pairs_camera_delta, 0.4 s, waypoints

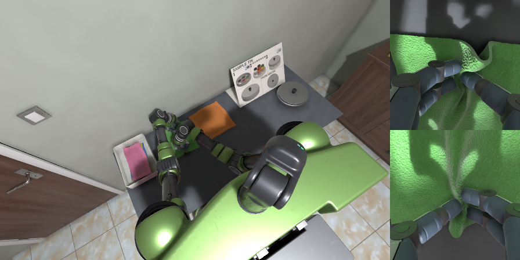R -85 119 1261, 10 44 89, 86 -48 14, 1, tips 0 -1 143, 12 15 146, -12 18 145. L -153 -12 1334, 4 43 90, 87 -46 18, 1, tips 0 16 144, 12 -1 145, -12 -4 146. Base. Camera 1980, -10 -45 -89

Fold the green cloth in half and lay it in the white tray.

R: position x=-4 y=-15 z=-31 rotation rx=+1.0 ry=-1.6 rz=+0.1 grip=-1 thumb thumb_x=+0 thumb_y=+14 thumb_z=-9 index index_x=+0 index_y=-14 index_z=-6 middle middle_x=+0 middle_y=-11 middle_z=-4 | L: position x=-6 y=-14 z=-31 rotation rx=+1.8 ry=-0.2 rz=-0.6 grip=-1 thumb thumb_x=+0 thumb_y=-17 thumb_z=-7 index index_x=+0 index_y=+11 index_z=-6 middle middle_x=+0 middle_y=+13 middle_z=-7 | base forward=+0 left=+0 turn_left=+0.0
